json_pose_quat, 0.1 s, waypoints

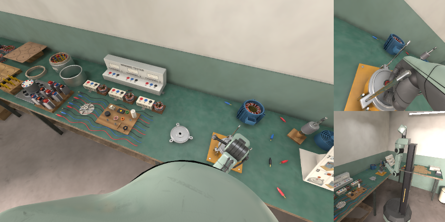R 511 -204 58, 2 1 -100, 87 -50 2, 1, tips 23 42 127, 24 71 129, 8 53 90, -13 49 80. Base. Head 19 54. Camera 98 24 848, 55 19 -81, 33 -94 0
{"arm": {"position": [0.511, -0.204, 0.058], "rotation": [0.002, 0.865, 0.502, 0.013], "gripper": 0.001, "thumb": [0.023, 0.042, 0.127], "index": [0.024, 0.071, 0.129], "middle": [0.008, 0.053, 0.090], "ring": [-0.013, 0.049, 0.080]}, "base": [0.000, 0.000, 0.000], "head": [0.336, 0.950]}

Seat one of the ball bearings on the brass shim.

{"arm": {"position": [0.510, -0.203, 0.042], "rotation": [0.003, 0.865, 0.502, 0.009], "gripper": 0.002, "thumb": [0.023, 0.041, 0.128], "index": [0.024, 0.072, 0.130], "ring": [-0.013, 0.048, 0.080]}, "base": [0.000, 0.000, 0.001], "head": [0.333, 0.950]}
